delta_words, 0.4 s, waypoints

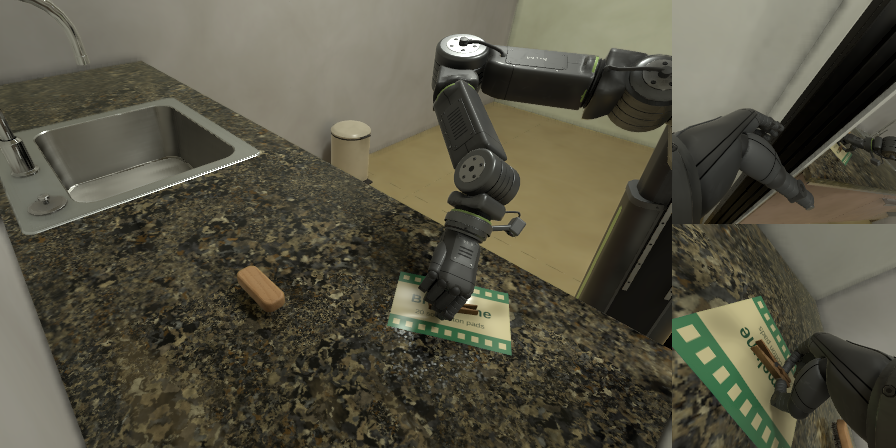R 147 449 398, -36 93 1, -17 -6 -98, 3, tips 14 27 91, 15 48 92, 6 37 56, -9 35 50, -18 34 46. L 627 321 209, -71 31 63, 63 -11 77, 81, tips 13 10 103, 18 -89 104, 3 -89 105, -11 -90 102, -24 -88 86. Camera 1361, 0 60 80, 100 0 0

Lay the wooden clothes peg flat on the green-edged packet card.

R right 0 open 2t500499500i500501500m500500499r500500499l500500500 L tipaway 0
